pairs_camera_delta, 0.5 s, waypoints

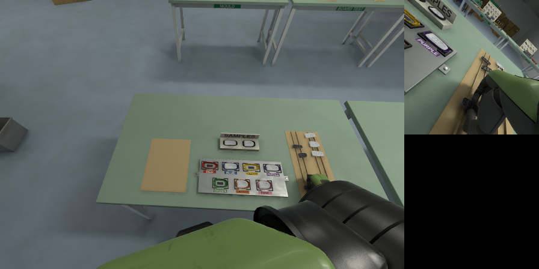R 488 246 799, 9 54 84, 3 -84 54, 6, tips 17 32 107, 18 63 109, 6 43 74, -10 40 66. Base. Camera 810, 0 -54 -84

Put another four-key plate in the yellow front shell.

position x=-7 y=-14 z=-11 rotation rx=-1.0 ry=-0.7 rz=-0.4 grip=-6 thumb thumb_x=+1 thumb_y=+3 thumb_z=-2 index index_x=+1 index_y=-5 index_z=-2 middle middle_x=+0 middle_y=+0 middle_z=-6 ring ring_x=+0 ring_y=+0 ring_z=-5
